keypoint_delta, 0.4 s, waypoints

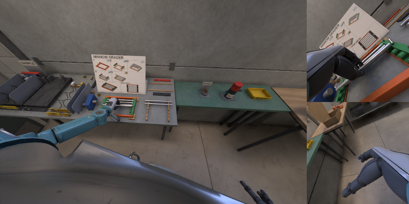R 437 588 -26, 6 49 87, 86 42 -29, 96, tips 15 -12 123, 21 106 124, 4 106 125. L -270 622 454, -1 90 44, -6 44 -90, 6, tips 15 -35 124, 24 -56 125, 6 -56 125. Base. Head 18 52. Camera 1511, 0 79 61, 100 0 0

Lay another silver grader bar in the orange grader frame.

R500500500 L500518500500497505500502495t501487496i499506498m500507497 B500500500 E499500
